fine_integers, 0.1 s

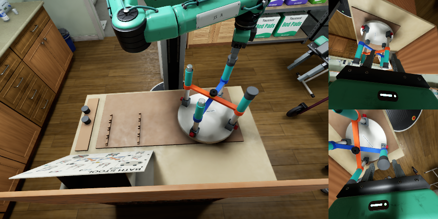R 407 191 332, 0 0 -100, -92 40 0, 53. L 517 399 315, 8 -64 -76, 99 13 0, 50. Base. Camera 916 -107 766, -54 0 -84, 8 100 -5
40705,19087,33185,-17171,26272,16,5328,51703,39865,31518,16791,19142,-6161,4977,0,0,0

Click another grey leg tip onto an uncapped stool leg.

40892,15943,35577,-17115,26324,-3,5328,51660,39836,31534,16793,19144,-6157,4977,6,7,2
